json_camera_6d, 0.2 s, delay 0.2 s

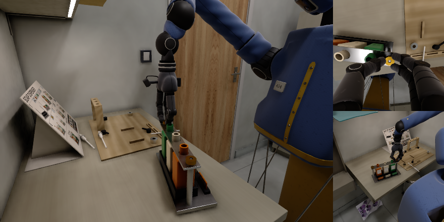R 1 31 667, 0 95 31, -28 -30 91, 12, tips 0 -18 176, 15 17 177, -15 16 177. Base. Camera 401, 0 -95 -31
{"arm": {"position": [0.001, 0.031, 0.667], "rotation": [-0.959, 0.084, -0.271, -0.284, -0.298, 0.911], "gripper": 0.012, "thumb": [0.000, -0.018, 0.176], "index": [0.015, 0.017, 0.177], "middle": [-0.015, 0.016, 0.177]}, "base": [0.000, 0.000, 0.000]}

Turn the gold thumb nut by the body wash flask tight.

{"arm": {"position": [-0.001, 0.031, 0.667], "rotation": [-0.873, -0.156, 0.462, 0.488, -0.272, 0.830], "gripper": 0.000, "thumb": [0.000, 0.008, 0.163], "index": [0.015, -0.001, 0.170], "middle": [-0.015, -0.003, 0.170]}, "base": [0.000, 0.000, 0.000]}
